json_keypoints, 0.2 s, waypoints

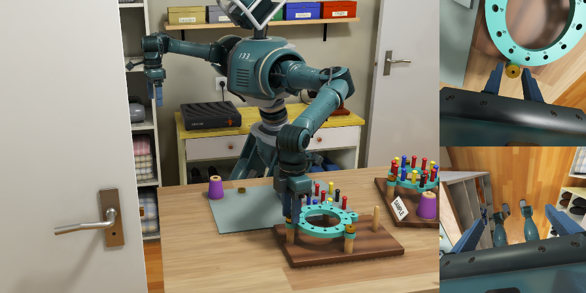R 437 -73 240, 0 0 -100, 0 -100 0, 110. L 309 699 99, 0 0 -100, 3 100 0, 34. Base. Camera 859 1546 673, -36 -86 -36, -92 40 -3
{"right": {"points": [437.2, -72.8, 359.9, 437.2, -7.7, 240.0, 437.1, -137.7, 239.8]}, "left": {"points": [308.8, 699.2, 219.1, 309.5, 725.9, 99.1, 307.8, 672.4, 99.0]}, "base": [0.0, 0.0, 0.000]}

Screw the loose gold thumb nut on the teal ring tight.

{"left": {"points": [309.1, 698.9, 219.2, 309.3, 708.9, 99.2, 308.6, 688.9, 99.2]}, "base": [-0.1, -0.3, 0.000]}
